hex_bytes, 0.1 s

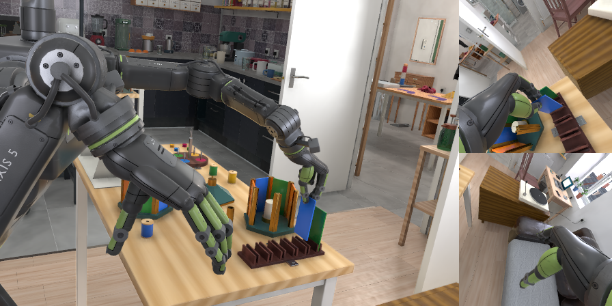R -46 254 442, 0 100 0, 100 0 4, 96, tips 15 -12 123, 21 106 124, 4 106 125, -13 107 122, -28 104 102. L 245 406 1025, -1 100 0, -89 -1 -46, 0, tips 15 -40 124, 24 -53 126, 6 -54 125, -10 -40 62, -21 -39 56. Base. Camera 1356, 3 29 96, 99 -10 0

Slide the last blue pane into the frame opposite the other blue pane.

8008008008008008000008008008008008008008008008008008008008008008007BA7F874B8207FE91EFFF8008008008008008008008008008018017EF800800800800800800
